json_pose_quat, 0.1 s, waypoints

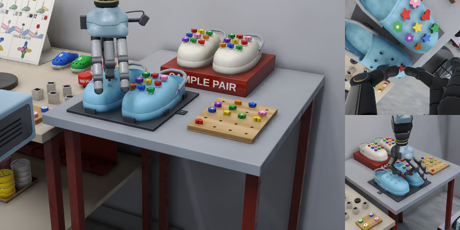R 628 -22 940, 0 0 -100, -87 -50 0, 12, tips 0 -20 158, 30 119 161, 0 15 160, -30 117 162. Camera -504 -618 1386, 86 32 -40, 36 -93 1
{"arm": {"position": [0.628, -0.022, 0.940], "rotation": [0.001, -0.866, 0.499, -0.002], "gripper": 0.012, "thumb": [0.000, -0.020, 0.158], "index": [0.030, 0.119, 0.161], "middle": [0.000, 0.015, 0.160], "ring": [-0.030, 0.117, 0.162]}}

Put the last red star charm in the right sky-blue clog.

{"arm": {"position": [0.629, -0.022, 0.935], "rotation": [0.001, -0.864, 0.503, -0.002], "gripper": 0.000, "thumb": [0.000, -0.018, 0.157], "index": [0.030, 0.118, 0.161], "middle": [0.000, 0.012, 0.158], "ring": [-0.030, 0.117, 0.163]}}
